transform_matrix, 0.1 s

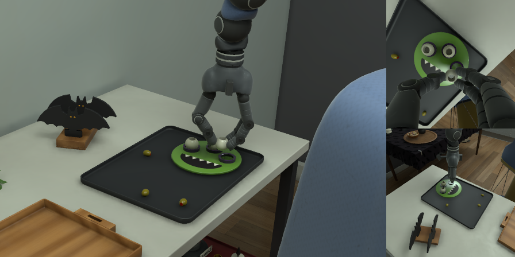R 668 -18 72, 0 1 -100, -38 -93 -1, 19, tips 0 -22 176, 15 20 178, -15 19 178. Camera -434 597 670, 82 -40 -42, -42 -91 6
matrix: 0.926 -0.378 0.001 0.668 -0.378 -0.926 0.012 -0.018 -0.004 -0.012 -1.000 0.072; gripper: 0.019; thumb: 0.000 -0.022 0.176; index: 0.015 0.020 0.178; middle: -0.015 0.019 0.178

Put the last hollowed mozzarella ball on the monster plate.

matrix: 0.938 -0.348 -0.003 0.669 -0.348 -0.938 0.006 -0.032 -0.005 -0.004 -1.000 0.067; gripper: 0.004; thumb: 0.000 -0.018 0.175; index: 0.015 0.016 0.177; middle: -0.015 0.017 0.177
